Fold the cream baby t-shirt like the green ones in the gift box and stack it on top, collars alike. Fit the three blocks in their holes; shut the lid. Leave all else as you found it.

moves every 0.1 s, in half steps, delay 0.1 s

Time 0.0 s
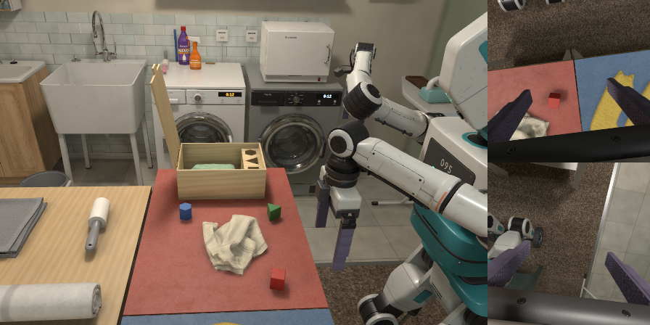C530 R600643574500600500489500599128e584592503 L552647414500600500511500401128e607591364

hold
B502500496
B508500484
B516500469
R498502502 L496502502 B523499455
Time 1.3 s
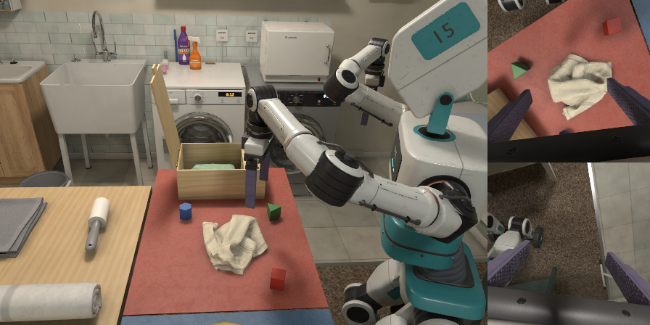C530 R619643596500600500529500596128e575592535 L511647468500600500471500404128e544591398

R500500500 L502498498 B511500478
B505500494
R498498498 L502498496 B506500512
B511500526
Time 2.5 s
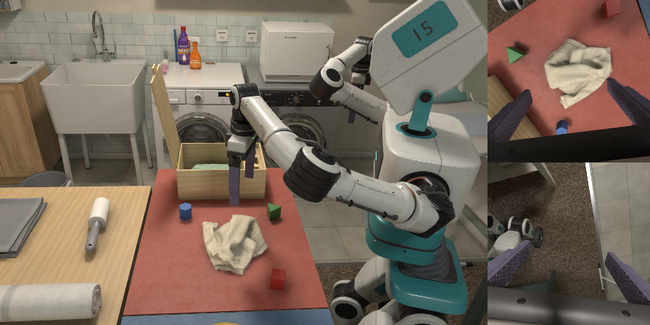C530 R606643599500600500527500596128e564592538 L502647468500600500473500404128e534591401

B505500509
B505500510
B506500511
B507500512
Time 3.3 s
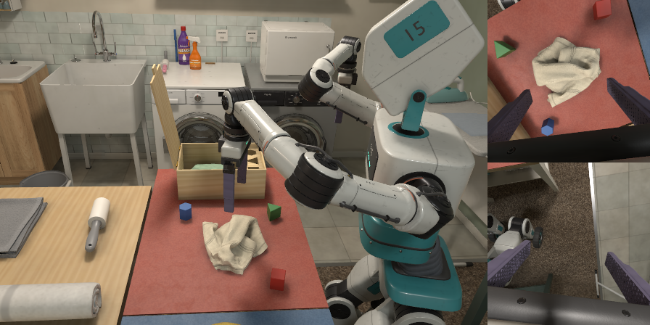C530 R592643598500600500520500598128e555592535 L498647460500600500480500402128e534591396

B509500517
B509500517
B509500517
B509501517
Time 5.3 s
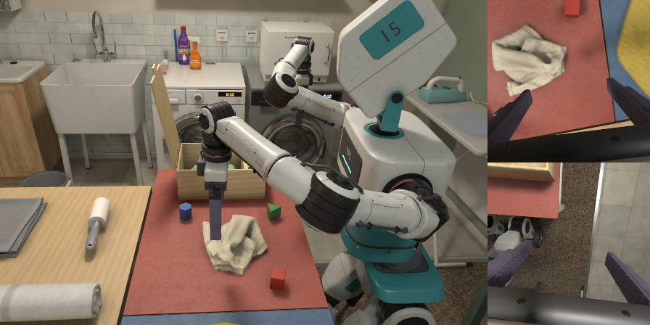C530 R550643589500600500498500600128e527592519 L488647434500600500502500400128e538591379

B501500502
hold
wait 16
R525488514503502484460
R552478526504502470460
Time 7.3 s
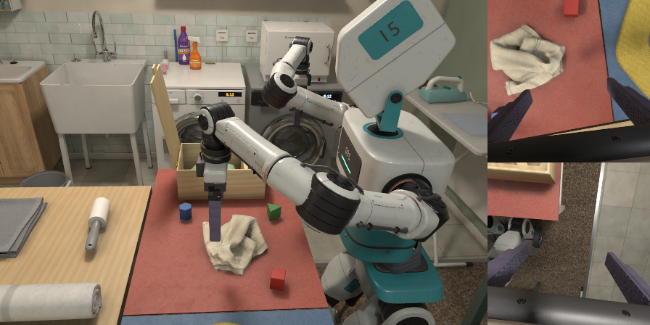C530 R549643589500600500498500600128e527592519 L488647433500600500502500400128e538591379

R559470529505502465460
R558466527505504463500
R556460522505506463500
R552458520505506463460
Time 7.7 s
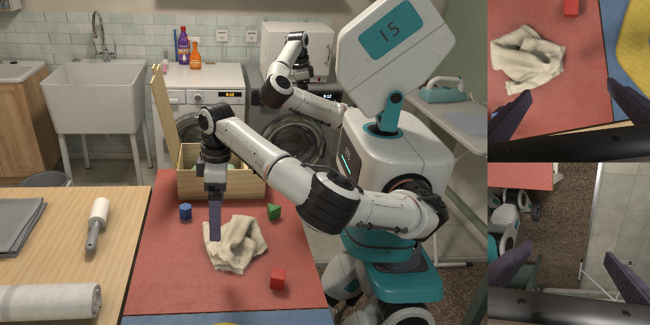C530 R561636594524597503500497600112e524595524 L488647433500600500502500400128e538591379

R547454516505506463460e493514515
R545452512503508464460
R541448507503508464460
R537444505505508463462
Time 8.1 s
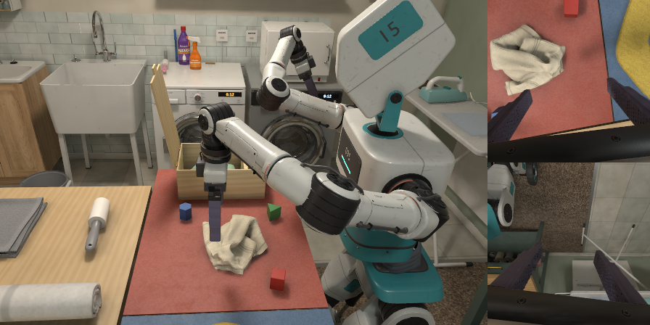C530 R572626598550586505503493600083e522598528 L488647433500600500502500400128e538591379

R530442502505508463500
R526440500503510466500
R522440496503512466500
R517440493505512465500e495520512
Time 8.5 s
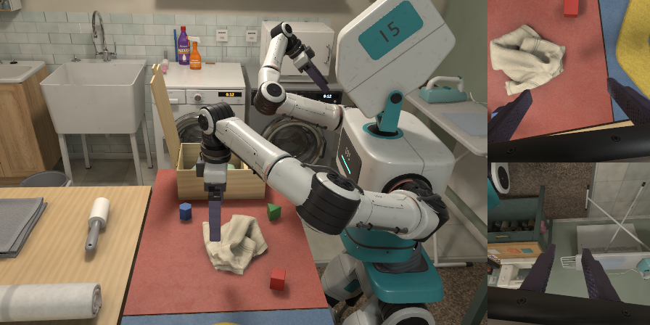C530 R579613599571570503508488599045e521603532 L487647433500600500502500400128e538591379

R511438489505512465500
R505436488503512466500
R497438486503512466500
R493440483505512465500
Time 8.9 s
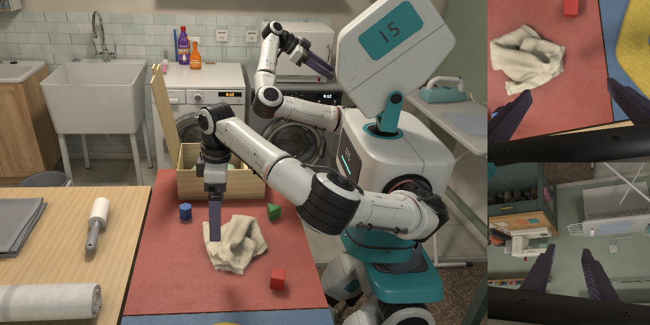C530 R581600596587549498513482597045e519608535 L488647433500600500502500400128e538591379

R486440479505514465500
R482442477505516465500e497524514
R476446476505516467500
R472448474505514467500
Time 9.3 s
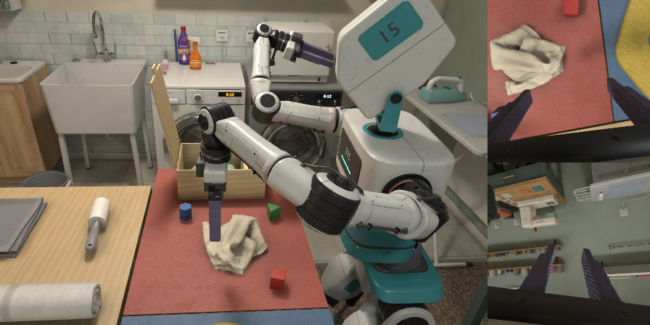C530 R579586592596525490517474595045e518614539 L488647433500600500502500400128e538591379

R466452473507516467500
R460456471507516467500
R454460472507516467500
R451464470507516467500
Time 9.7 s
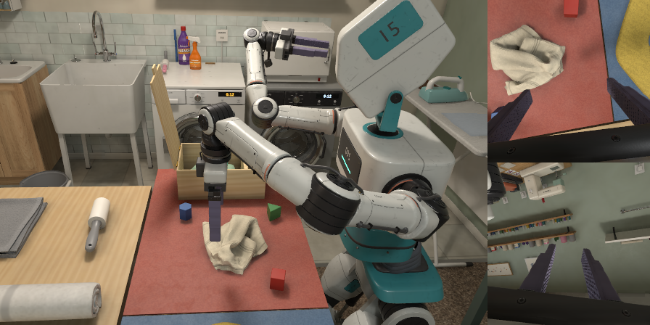C530 R571576586598502479520464591045e518621542 L488647433500600500502500400128e538591379

R447468468510518469500e503528516
R441474469510518469500e503526516
R439480469510518469500e503526516
R435486469510518469500
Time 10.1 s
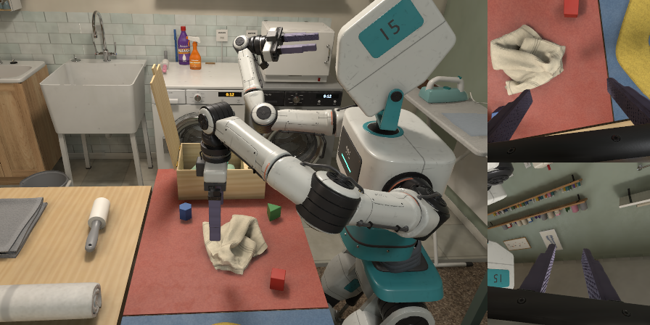C530 R559569579592481467521453586045e519627546 L488647433500600500502500400128e538591378

R433490469512516469500
R431498469512516469500e513550537
R430504471512518469500e520558551
R430508471514518471500e522548546
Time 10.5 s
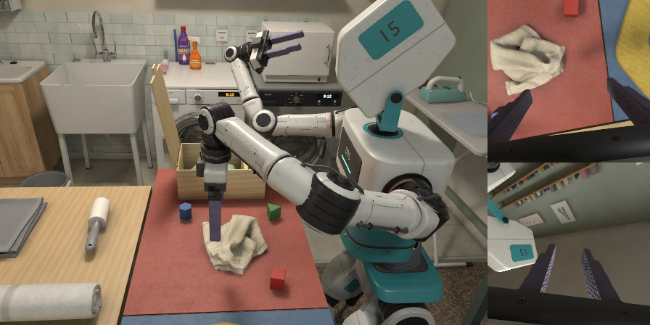C530 R544566572581464454519441578045e520635551 L488647433500600500502500400128e538591379

R440506457516514479500e517532535
R456502445517508487500e509518517
R477500462511504493500
hold
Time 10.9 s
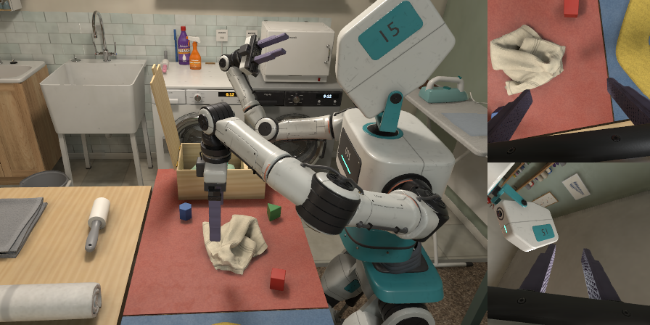C530 R532568563569458441516429569045e524643558 L488647433500600500502500400128e538591379

R500500500500502500500
hold
R500498494502500500500
R497494462510500501500e503500508
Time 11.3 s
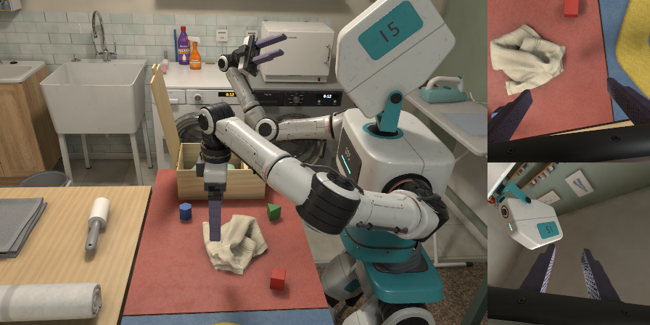C530 R531568561568458440516428568045e524643559 L488647433500600500502500400128e538591379

R492490426518502505500e501494508
R491492410522502504500e498492504
R491496408522502504500e496490496
R495500408525502506500e496486498
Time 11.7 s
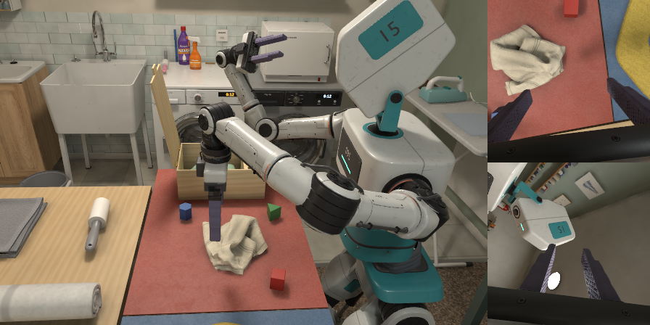C530 R529566548569467435518421559045e524642559 L488647433500600500502500400128e538591379

R499502408525502508500e496482500
R499508408525504508500e496482502
R501512410525504508500e498484504
R503516409525504510500e496480498
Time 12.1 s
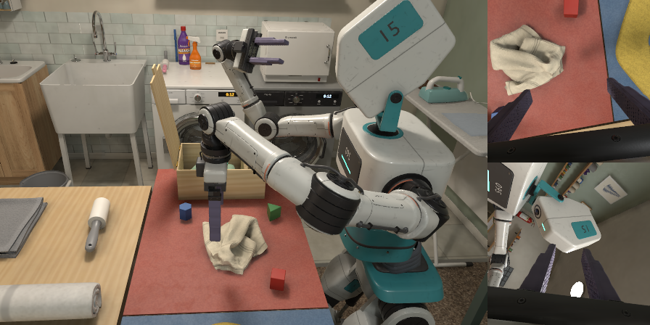C530 R529567528570484430523413543045e523638559 L488647433500600500502500400128e538591379

R505520409525504512500e496476500
R507524411527504512500e496474498
R509530415527504514500e496472498
R511534415525504516500e496470498
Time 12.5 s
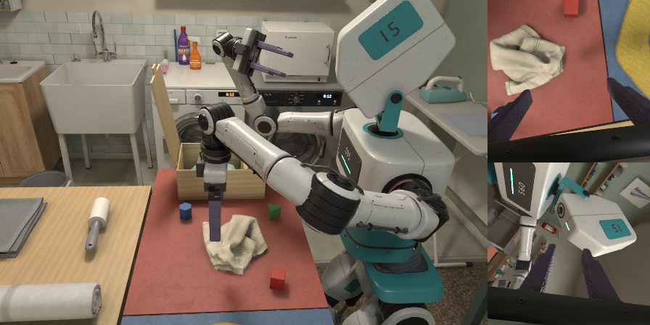C530 R530571508569504427532408525045e522633558 L488647433500600500502500400128e538591379

R509538417525504516500e495472492
R510544421527504518500e496462494
R510548423528504520500e495464488
R512554427528504522500e497462490
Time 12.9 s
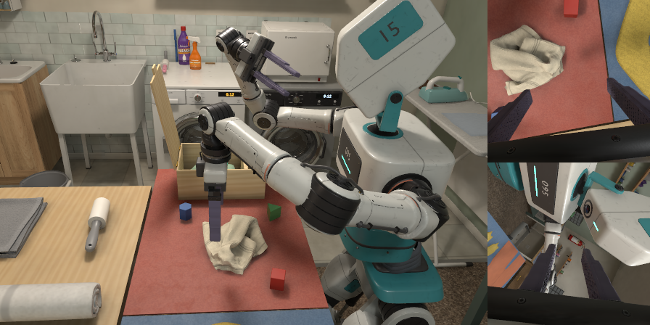C530 R533580489565528429544410505045e521626557 L487647433500600500502500400128e538591379

R511558431528504524500e497460488
R507558439526504524500e497464482
R506560443526502524500e496466474
R504564450526502526500e501462486
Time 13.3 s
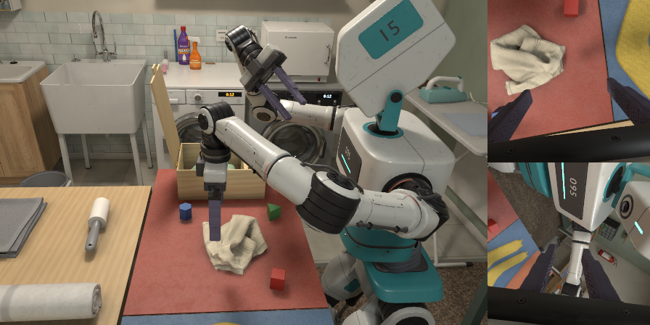C530 R535592474556553437559420486045e520618553 L488646433500600500502500400128e538591379

R503564456524502526500e503458490
R499564464524502526500e500470480
R495562466524500526500e502466478
R494562472524500528500e505460482
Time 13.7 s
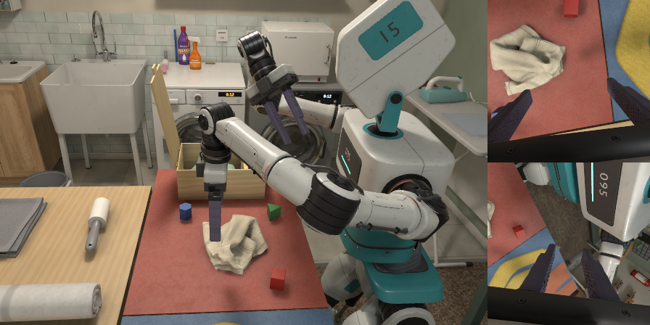C530 R536606464544574449573438472045e520611549 L488647433500600500502500400128e538591379

R492562479524500528500e505468482
R489560483522500528500e504470480
R485560487522500528500e509462483
R483558491522498528500e511460481
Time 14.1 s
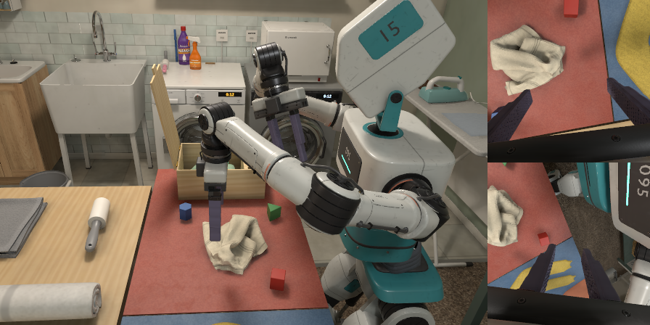C530 R534620459526590464584460463045e521603544 L488647433500600500502500400128e538591379

R482554495522498528500
R478550500522496528500
R474548504522496528500e510470477
R473546508522496528500e515462481
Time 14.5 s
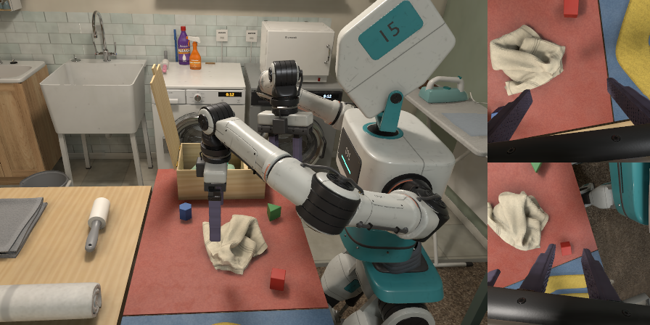C530 R530633457506598481591486460045e523596539 L488647433500600500502500400128e538591379

R471542512522496528500e512470479
R469540512522496528500
R467536515522496528500
R465530519522494528500e514474477
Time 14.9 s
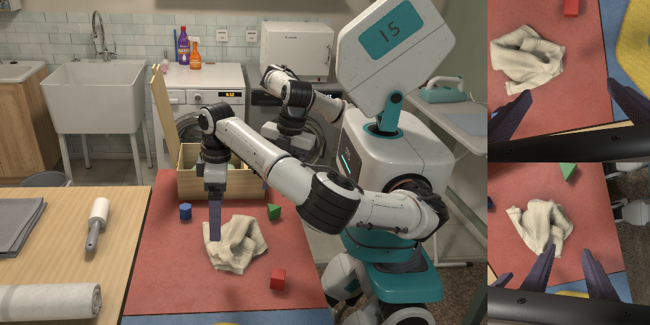C530 R523642460485599498592513463045e525590534 L488647433500600500502500400128e538591379

R466526521520494526500e521464482
R479514512513496515500e513476489
R492504505e504492496
hold
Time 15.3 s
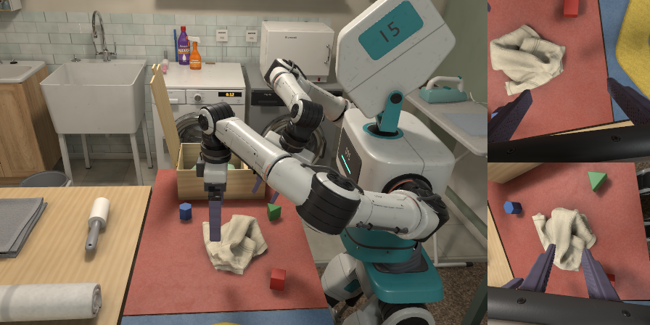C530 R517648463468594511589534470045e528585530 L488647433500600500502500400128e538591379

hold
R500502496498500500497 L496500500500494500460
R497506492 L490500503500488500460
R495508490500502498500 L486502505500486498460
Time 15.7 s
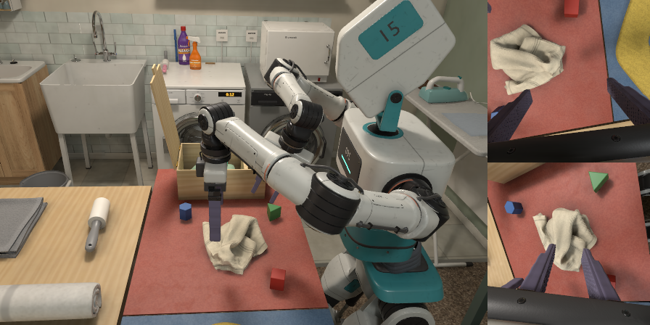C530 R516648463468594511589534470045e528585530 L487647433500600500504500400128e538591379

R495508490 L484502505500484498500
R495510490500500498500 L484500505500480498500
R495510488498500498500 L482500505500480498460
R495510488498502498500 L480502506500478498460
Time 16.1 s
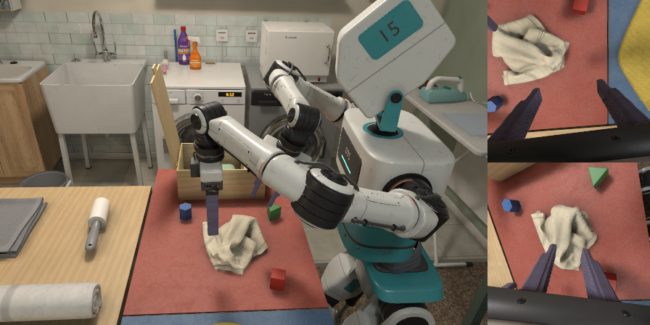C530 R515650461469594511589533469042e528586528 L484647434502600500517500401088e536591382

R493512489498502498500 L480504506500476500460
R493514487500500496500 L481504508500474500460
R493514487500500496500 L481504508500474498460
R493514487 L481504508500472498479
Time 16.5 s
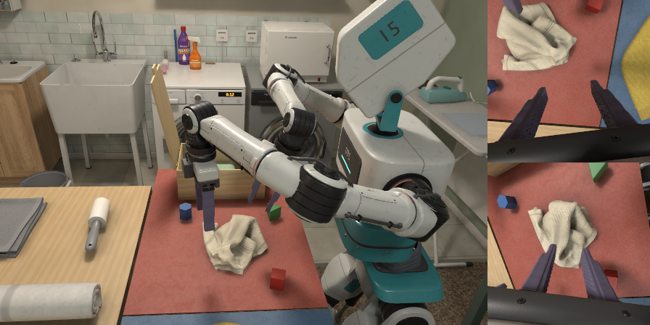C530 R514652458471595510590531468042e527588526 L480647436503600500534499406063e533591386

R493516487498502498500 L479504508500472498500
R495516484498502496500 L481506510500470498500
R493518487 L483508509500468498500
R493518487498500498500 L483508509500468498500
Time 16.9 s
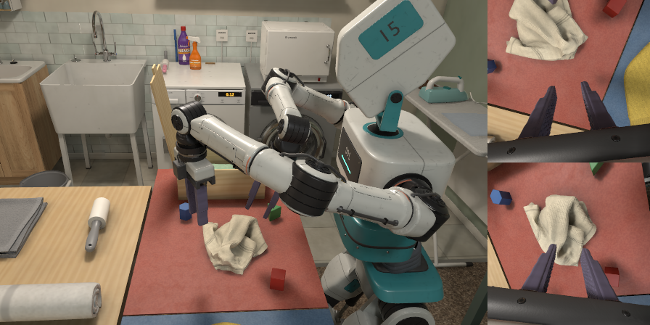C530 R512656455474596510590528467042e526590524 L475648438505600501554498416042e531592391

R493518487498502496500 L485506511500468498500
R493520489498502496500 L489506513500468498500
R493520489498500496500 L491508513500466498500
R495520488498500496500 L491510511498466498500
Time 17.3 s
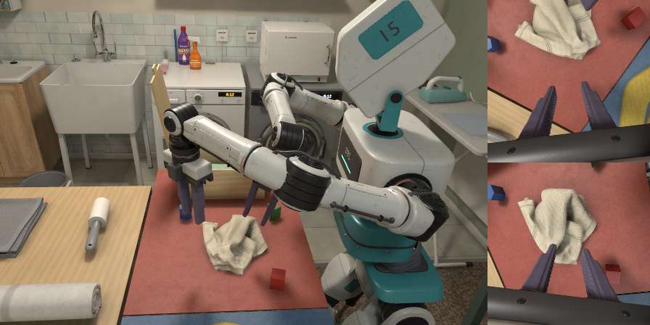C530 R511660452476597509590525465042e525593521 L472650440506600502573497432042e529593396

R495520488 L493510511498466496500
R495520490500502498500 L493512513498466496500e496500522
R495520492498502496500 L493514513498468498500
R495520492498502496500 L495514512496468498500
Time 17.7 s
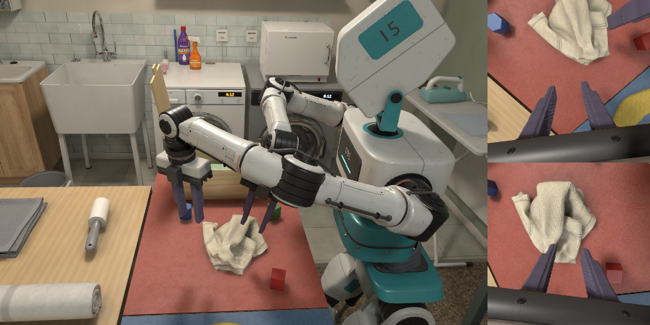C530 R510665450479597508591523465042e525596519 L470652442509600503588494453042e528594401

R496522494498502496500 L495516512498468496500
R495522492 L495518512498468498500
R494520494498500498500 L495518510498468498500
R498520494500500496500 L497518510498470498500
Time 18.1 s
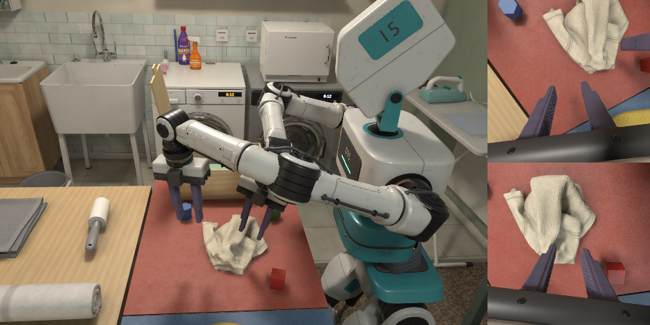C530 R509669448481598507591520463042e524599519 L469656445510599503597491477042e526596404

R498520496 L497520510498470496500
R498520494498500498500 L497520510498472496500
R496518496498502498500 L497518510498474498500
R498518496 L497518512498476498500
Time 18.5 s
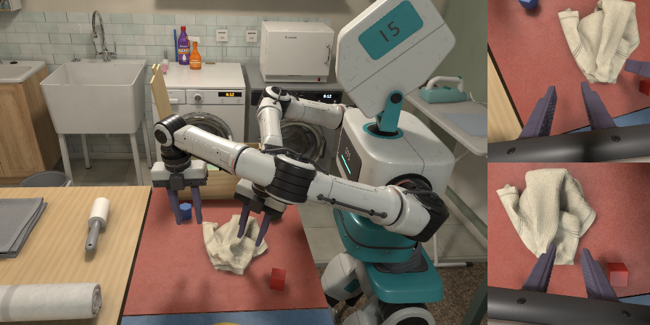C530 R508674447483598507591518463042e523602518 L468660447512599503599488500042e525598407

R500518496498500498500 L499518510498476498500
R500516496 L499518508498476498500
R498516498500500498500 L499516508500480498500
R498516498500500498500 L499516508500482498500
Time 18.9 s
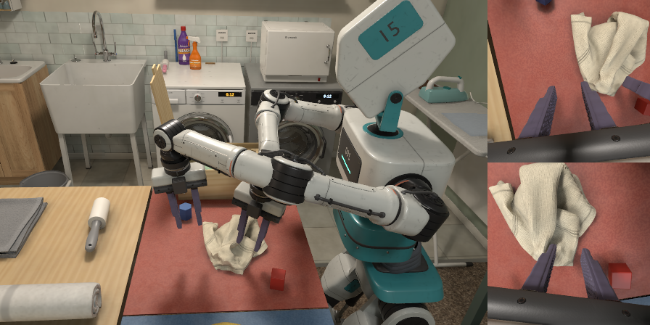C530 R508677447485599506591516462042e522605518 L468664450513599504597487518042e524600409

R498514498500500498500 L498514506498482500500
R498510500498502498500 L498512506498484500500
R500508500 L498510504500488500500
R500506500 L500508502500492498500
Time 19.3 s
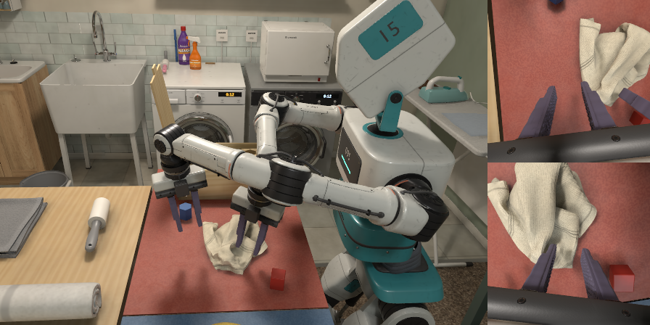C530 R507681446487599505591514462042e522607517 L468667451513599504594487531042e524601410

L500502500
hold
hold
hold
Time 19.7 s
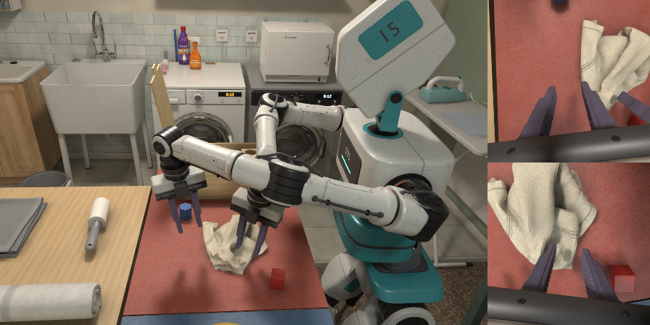C530 R507681446487599505591514461042e522607518 L468668451513599505593486535042e523602410

R500504500
R500508500
R498512500
R498512500
R500512500
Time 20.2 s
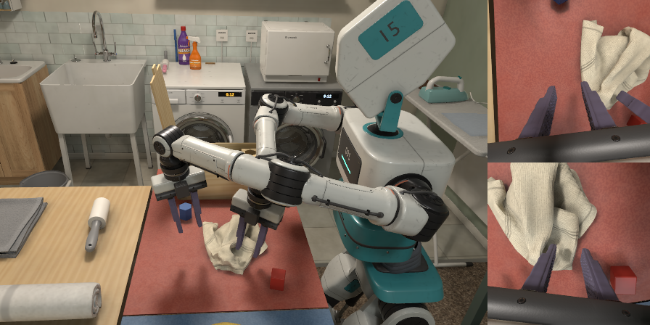C530 R507683446487599505591514461042e522608517 L468668451513599505593486535042e523602410

R500510500
R498510500500498498500
R498512500
R500512500
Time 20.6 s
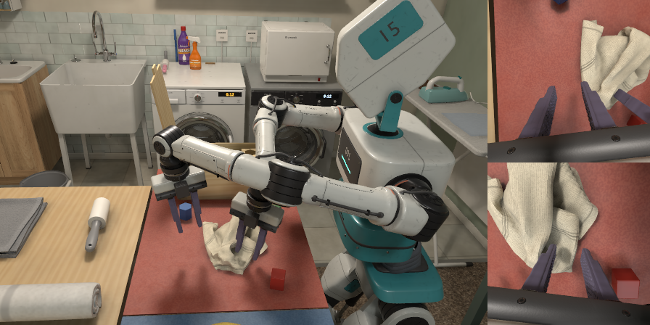C530 R507685446487599505591514462042e521609517 L468668451513599505593486535042e523602410

R500510500
R500510500
R498512502
R498512502
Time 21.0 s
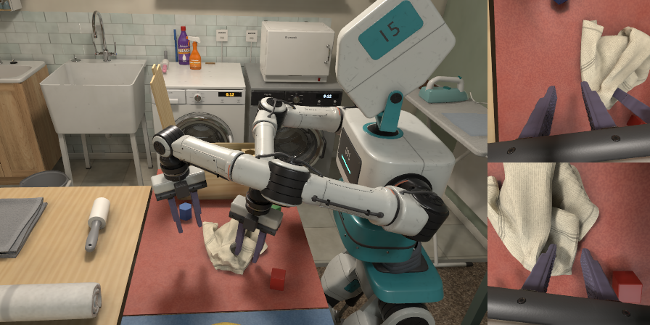C530 R507688446488599505592513462042e521611517 L468668451513599505593486535042e523602410

R498510500
R500510500502500500500
R500512500
R498512500
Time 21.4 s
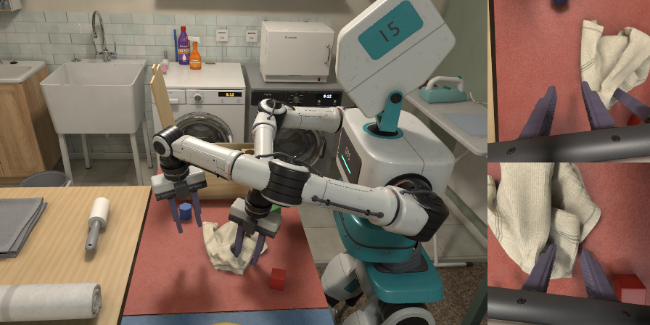C530 R506690447487599505592514462042e521612517 L468668451513599505593486535042e523602410

R498510500
R500510500
R500500500
hold
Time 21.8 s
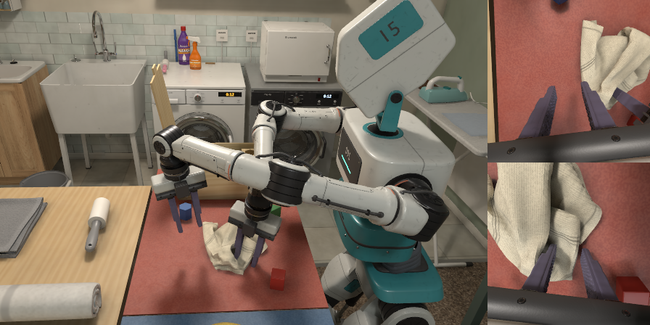C530 R506692447488599505592514462042e521613517 L468668452513599505593486535042e523602410

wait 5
R500502500
hold
R500504500
hold
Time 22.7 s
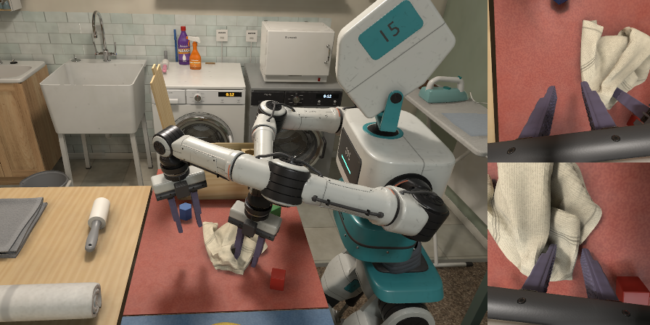C530 R506692447488599506592514462042e521613517 L468668452513599505593486535042e523602410

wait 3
R500504500500500500460
R500504500500500500460
R500504500500500500460
R498504500500500500466
hold
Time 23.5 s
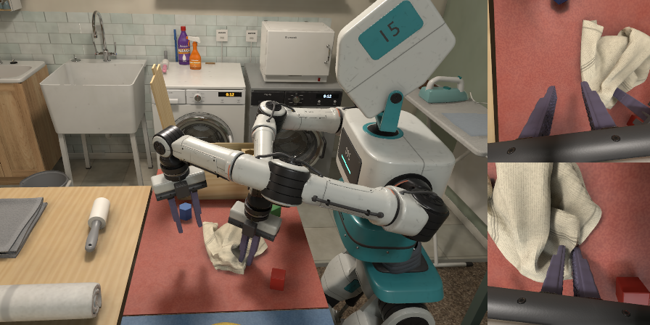C530 R506692446488599505592513462004e521613517 L468668451513599505593486535042e523602410

R500502502
hold
hold
R500504500
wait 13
R502500500503500508500 L506508502
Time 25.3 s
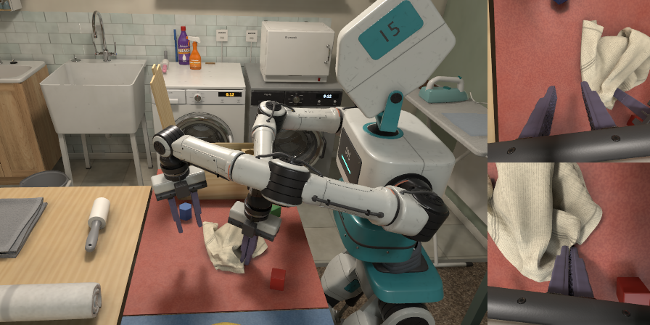C530 R506692447488599505592513462003e521613517 L468668451513599505593486535042e523602410

R502498500503498514500 L514516505
R502494500504496520500 L523522506
R502492502502496524500 L525526508
R504488500502496526500 L527530508
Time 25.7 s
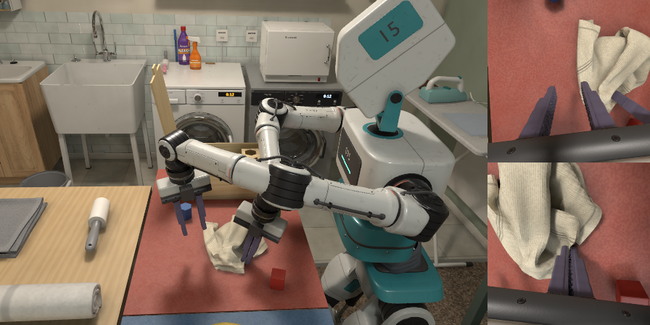C530 R507692447476597507590525464003e522611516 L471672453513599505593486535042e524602407

R504488498504494528500 L529532508
R504488498506494528500 L529530508
R504490500504496526500 L527528508
R502492502504498520500 L523524506
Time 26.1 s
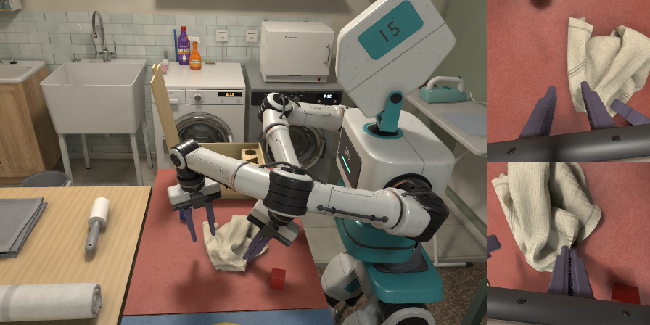C530 R507689446456590508584544469003e524605512 L477678454513599505593486535042e524603402

R502492500501498516500 L517518507
R502496500501498510500 L508510503
R500498500
hold
